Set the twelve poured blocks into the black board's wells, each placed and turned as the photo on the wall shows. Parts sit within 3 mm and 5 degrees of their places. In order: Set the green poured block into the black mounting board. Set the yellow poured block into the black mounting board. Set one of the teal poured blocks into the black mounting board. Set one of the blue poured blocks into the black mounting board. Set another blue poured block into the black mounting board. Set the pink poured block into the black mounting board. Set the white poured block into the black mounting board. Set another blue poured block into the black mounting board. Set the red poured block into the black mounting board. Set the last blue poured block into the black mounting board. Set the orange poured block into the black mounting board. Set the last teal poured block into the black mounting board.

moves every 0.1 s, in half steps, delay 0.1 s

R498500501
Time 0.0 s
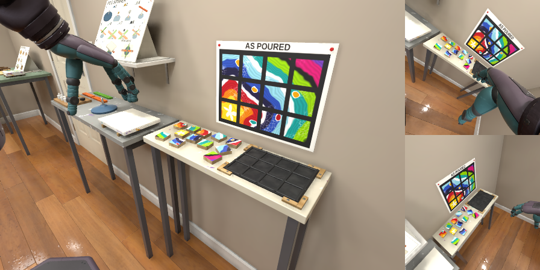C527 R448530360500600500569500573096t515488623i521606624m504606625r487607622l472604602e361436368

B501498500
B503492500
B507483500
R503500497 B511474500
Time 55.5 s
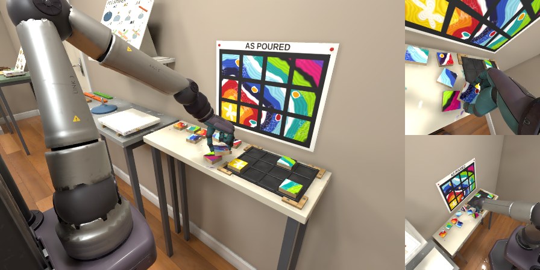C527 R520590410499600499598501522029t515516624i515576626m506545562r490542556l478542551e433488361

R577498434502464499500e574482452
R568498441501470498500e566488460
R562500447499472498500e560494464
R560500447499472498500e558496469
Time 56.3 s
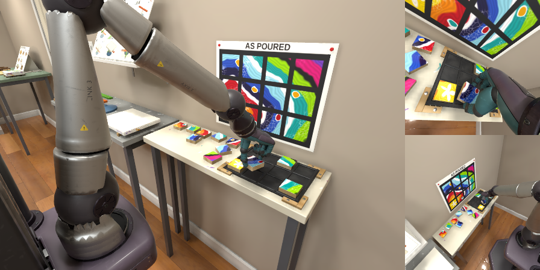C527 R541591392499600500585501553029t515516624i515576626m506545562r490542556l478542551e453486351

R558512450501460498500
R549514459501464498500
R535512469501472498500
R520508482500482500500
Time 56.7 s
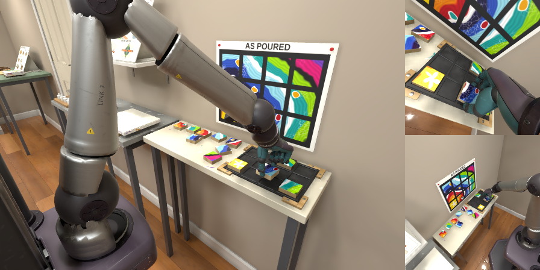C527 R550594385500600500572500570029t515516624i515576626m506545562r490542556l478542551e464488349

R509504489500490500500
hold
R501502496
hold
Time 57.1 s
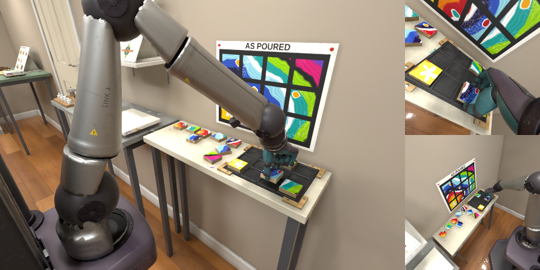C527 R552595383500600500567500574029t515516624i515576626m506545562r490542556l478542551e468489349

hold
R498500499
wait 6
R498498499
hold
hold
R498510501
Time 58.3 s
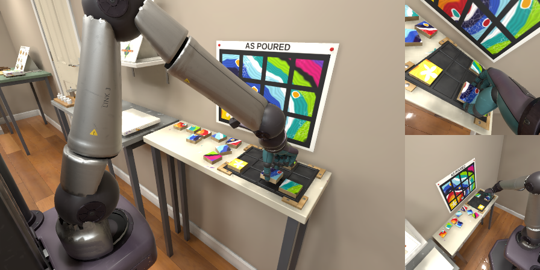C527 R552595383500600500567500574029t515516624i515576626m506545562r490542556l478542551e468489349

R500520500502500499500
R500524500
R499518498
R498512499
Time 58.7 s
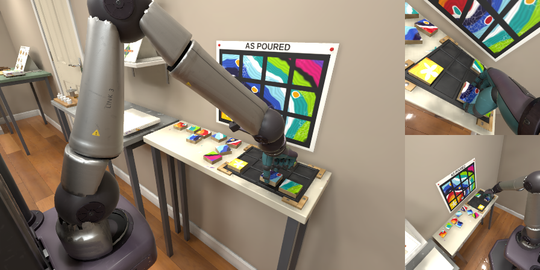C527 R552598383500600501567499574029t515516624i515576626m506545562r490542556l478542551e470489349

R498508499
hold
hold
hold
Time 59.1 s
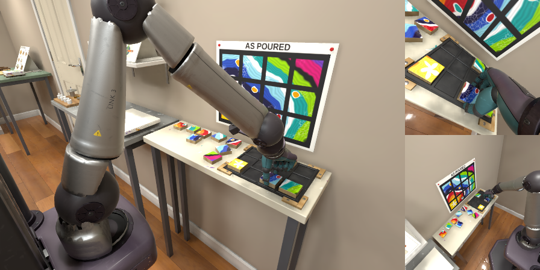C527 R552600383500600501567499574029t515516624i515576626m506545562r490542556l478542551e471490350

Rt501510499i501490498
Rt500503500i500496500
R499498498t500499500i500501500
Rt500497500i500503500
Rt500495500i500505500
Rt500495500i500506500m500499505r500500503l500498504
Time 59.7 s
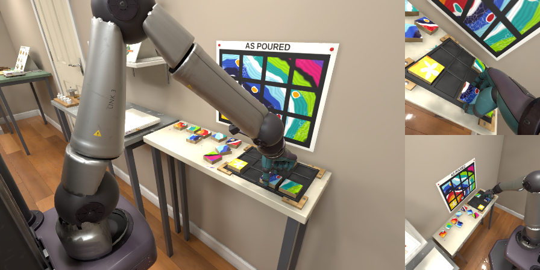C527 R552600383500600501567499574033t515513624i515578626m506545562r490542556l478542551e471490350

Rt500498500i500504500m500499506r500499504l500499503
Rm500500506r500500505l501498505
Rt500501500m500500506r500500504l500500503
R498492499m500499505r500500503l500500503
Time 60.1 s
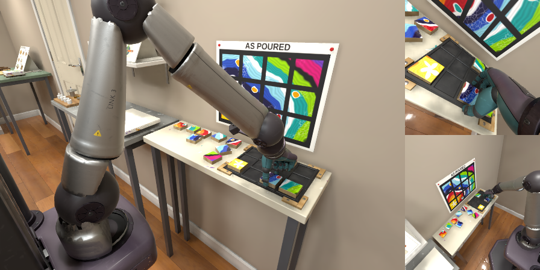C527 R552600383500600501567499574039t515510624i515583626m506545568r490542560l478540554e471490350

R498486499i500499500m500499504r500500502l500500502
R499478498r500500502
R498472501500498500500l501500501
R494468508500490500500r500499501l501500501
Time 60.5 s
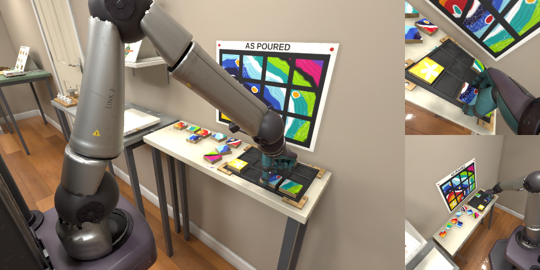C527 R552597383500600501567499574037t515511624i515582626m506544574r490542564l478540558e469489349

R485468519500478500500r500499501
R471470537500466500500l500499501
R460472555500458500500r500499501
R450478573500454500500
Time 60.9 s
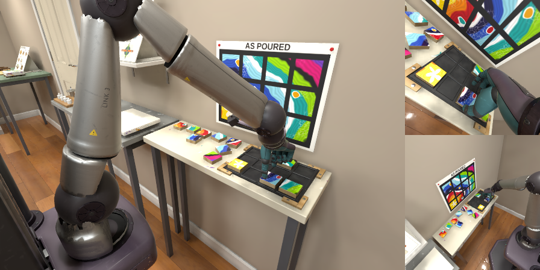C527 R550593386500600501559499581037t515511624i515582626m506544574r490541565l479540559e467488348

R441486585500452500500
R437492593500450500500
R434496596500450500500
R432502598500450500500
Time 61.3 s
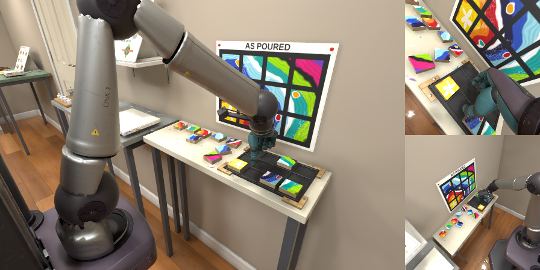C527 R541590400500600500534500594037t515511624i515582626m506544574r490540566l478539559e466488349

R432506598500452500500
R434510596500452500500
R436514589500452500500e520516540
R445520576500452500500
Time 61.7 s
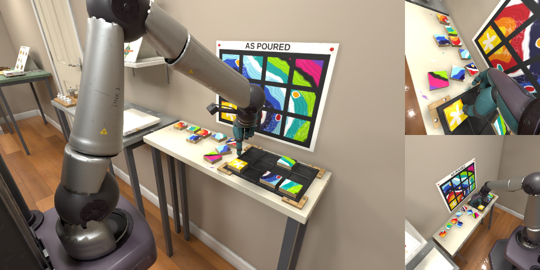C527 R528591419500600500502500600037t515511624i515582626m506544574r490540566l478539559e469490355

R456522563502454499500
R468522547502462501500
R478518531502472501500
R487512518500482500500
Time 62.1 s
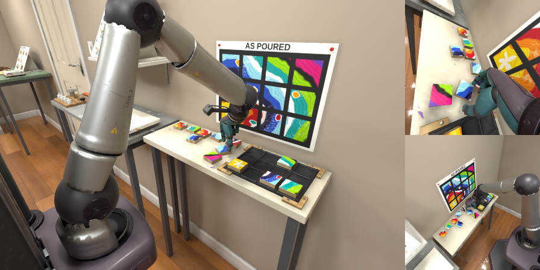C527 R521595430500600500477500597037t515511624i515582626m506544574r490540566l478539559e473494361

R492506509
R497502503
hold
R499502498
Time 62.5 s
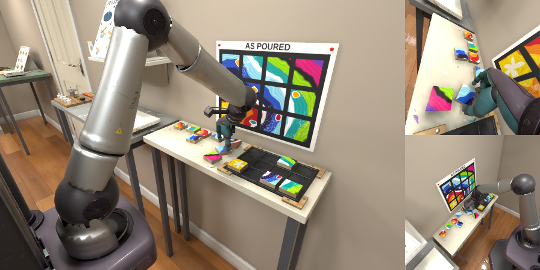C527 R520596432500600500471500596037t515511624i515582626m506544574r490540566l478539559e474494362

hold
hold
hold
R499510498501500502500
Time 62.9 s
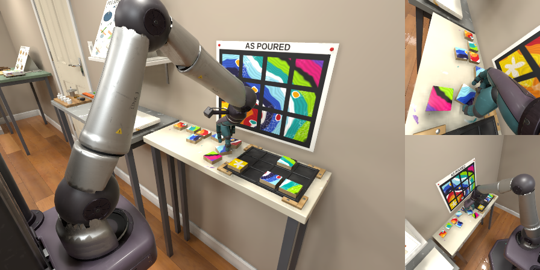C527 R520597432500600500471500596037t515511624i515582626m506544574r490540566l478539559e474494362

R499520498
R499526498
R499522498
R499514496
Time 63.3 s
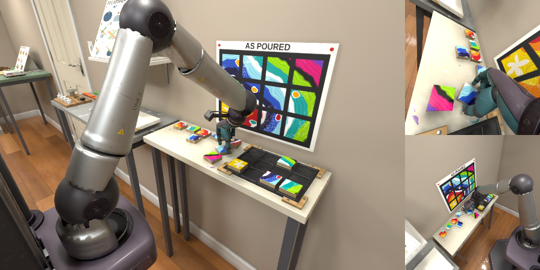C527 R520600432499600500471500596037t515511624i515582626m506544574r490540566l478539559e476495363

hold
hold
hold
Rt500505500i500496500
hold
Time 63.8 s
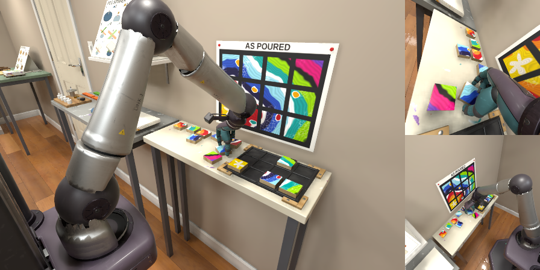C527 R520602432500600500471500596035t515512624i515581626m506544574r490540566l478539559e477496363

Ri500495500
Rt500504500i500495500
Ri500499500
Ri501495499
Rt501508499i501490498m500500497r500500498l501500498
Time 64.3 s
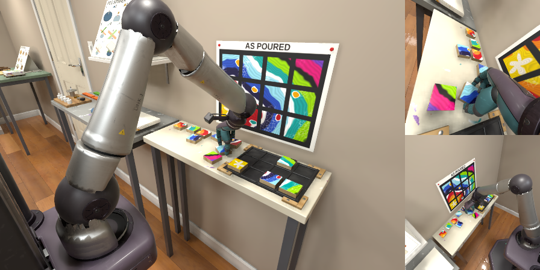C527 R520602432500600500471500596030t514515625i515578626m506544574r490540566l478539559e477496363

Rt502513498i502486498r500500497
R499498498i501488498m500500497r500500497l501501497
R499492498t501514498i501487498m500500497r500500497
R499484498i501486498m500500497r500500497l501500498
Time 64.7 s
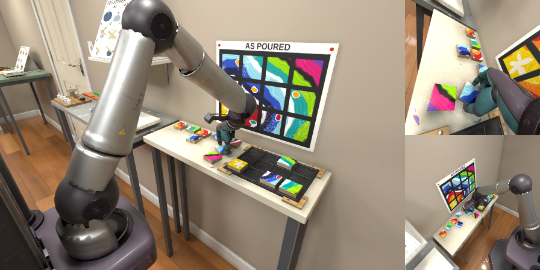C527 R520602432500600500471500596028t515516624i515576625m507544571r490540563l479540557e477496363

R500474500m500500497r500500497l500500498
R501466498500502500500
R505462495500510500500m500500497r500501497l500500498
R507460490500522500500
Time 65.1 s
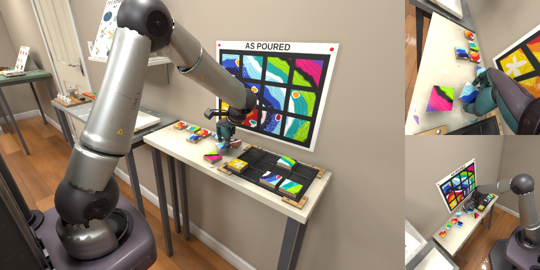C527 R520597432500600500472500596028t515516624i515576625m507544567r490540560l479540554e475495362

R516464483500536500500m500500497r500501498l500501498
R523468477500550500500
R529476471500560500500
R534482467500568500500t500514498m500501499r499501499l500501499
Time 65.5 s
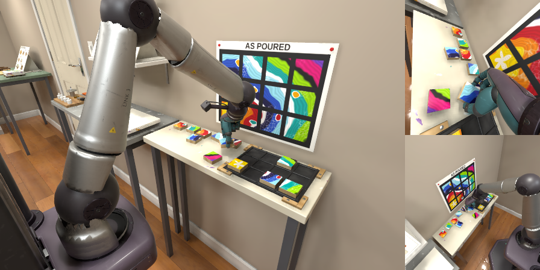C527 R523591428499600500498500600028t515516624i515576625m507544564r490541557l478541552e468491357

R540490464500570500500
R541494461500572500500
R540496459499572498500
R540498459499572498500
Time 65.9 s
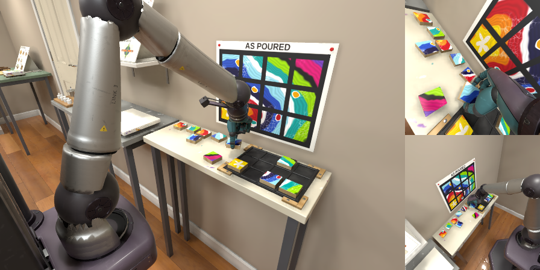C527 R530590422499600500540501592029t515516624i515576625m507545563r490542556l478542551e462488355

R541498461501572498500
R543498461499572498500
R541498461499572498500e456506548
R541498461500572500500e452514566
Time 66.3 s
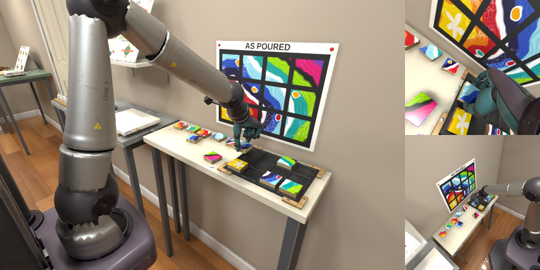C527 R537590416499600500571500571029t515516624i515576625m507545563r490542556l478542551e458488357

R541500461500572500500
R543498461499572498500
R542498459499572498500
R542496459499572498500
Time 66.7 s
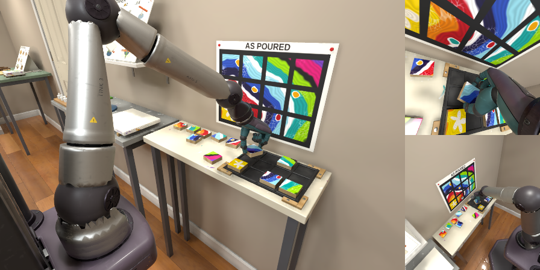C527 R544590410499600501594500535029t515516624i515576625m507545563r490542556l478542551e450491369

R541496461499574498500
R541498461498574499500
R541500461498572501500
R543502461498572501500
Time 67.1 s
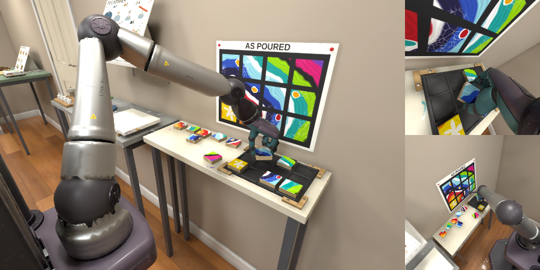C527 R551590404500600500600500493029t515516624i515576625m507545563r490542556l478542551e443501387

R541508461500570500500
R538512464500568500500
R532516468500560500500
R528518473500550500500
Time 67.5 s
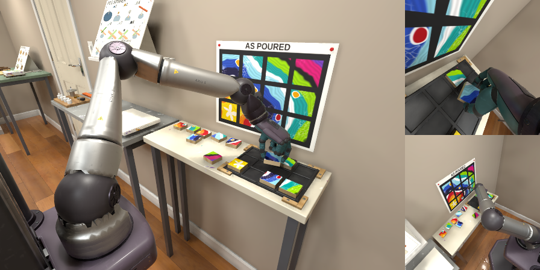C527 R558591398500600500588500453029t515516624i515576625m507545563r490542556l478542551e446515402

R521516477500538500500
R514514484500528500500e522544525
R507508490500516500500e513530517
R505504495500508500500e509518510
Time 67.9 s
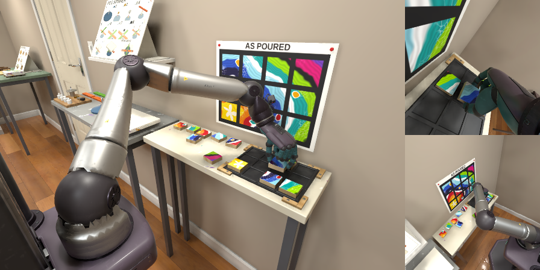C527 R561594394500600500576500435029t515516624i515576625m507545563r490542556l478542551e451524408

R501502498e505506503
R501502498500502500500
hold
hold
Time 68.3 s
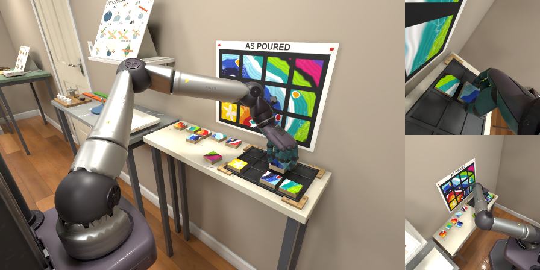C527 R562595394500600500574500433029t515516624i515576625m507545563r490542556l478542551e452527409

R499500498
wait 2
R501512498
R503522497
R505524496
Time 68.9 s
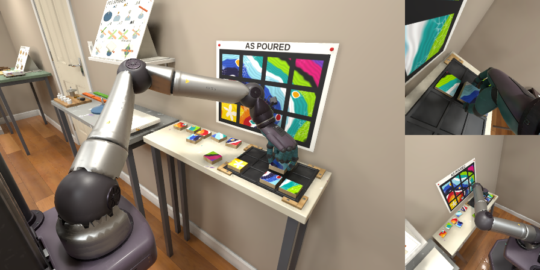C527 R562597394500600500574500433029t515516624i515576625m507545563r490542556l478542551e452528409

R503520497
R501512496
R499508496
R499504498
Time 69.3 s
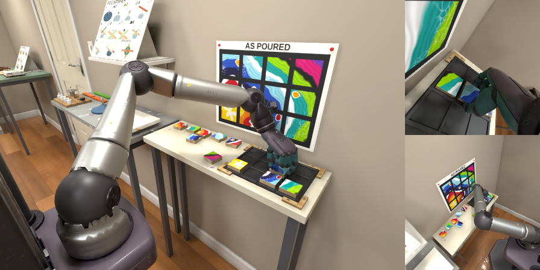C527 R562600394500600500574500433029t515516624i515576625m507545563r490542556l478542551e453529410

hold
hold
Rt500507499i501493499
Rt500499500i501500500
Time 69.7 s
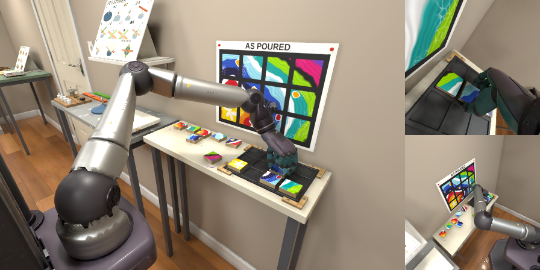C527 R562600394500600500574500433029t515516624i515576625m507545563r490542556l478542551e453529410

Rt500498500i500502500
Rt500496500i500504500
Rt500495500i500506500m500499503r500500502l500499501
Rt500497500m500500506l500499504
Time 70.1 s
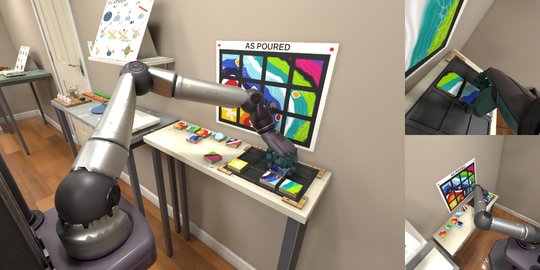C527 R562600394500600500574500433036t515512624i515581625m507544564r490542557l478541552e453529410

Ri500502500m500500506r500499506l500499503
Rm500500506r500499504l501499505
R499496498t501501500m500499505r500500502
R499490498r500500502l501499504
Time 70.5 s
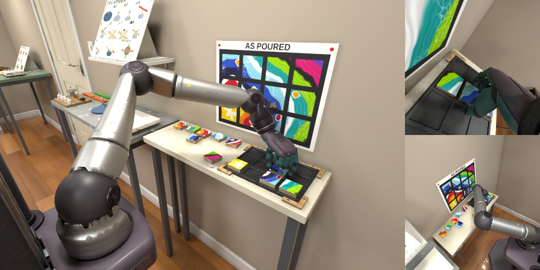C527 R562600394500600500574500433038t515510624i515583625m507544572r490541562l478540557e453529410

R499482498m500500502l500500502
R501474496r500500502
R496470499r500500502l500500501
R485466504
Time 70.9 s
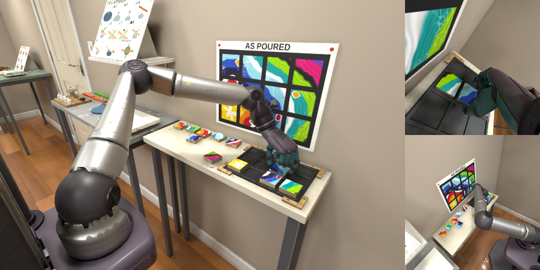C527 R562597394500600500574500433037t515511624i515583625m507544574r490541564l478539559e453528410

R466468514500504500500
R446470522500506500500r500499501
R427476529500508500500
R411482538500508500500
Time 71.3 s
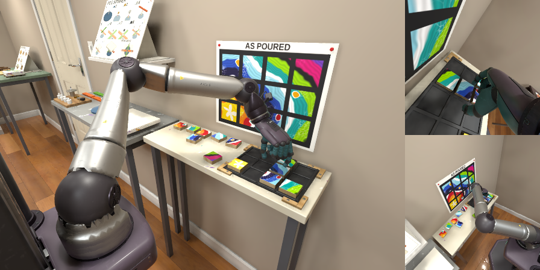C527 R556592397500600500573500431037t515511624i515583625m507544574r490540566l478539560e448526409

R400488543500508500500
R393494547501508502500e406510498
R390498546501508502500
R388504546501506502500
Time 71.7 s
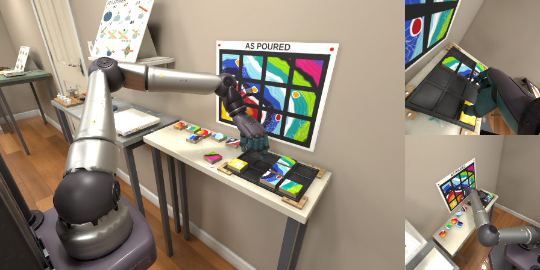C527 R536590406500600500569500428037t515511624i515583625m507544574r490540566l478539560e429526408

R390508546500506500500
R394514545500508500500
R405518540498508501500
R420522533499508502500
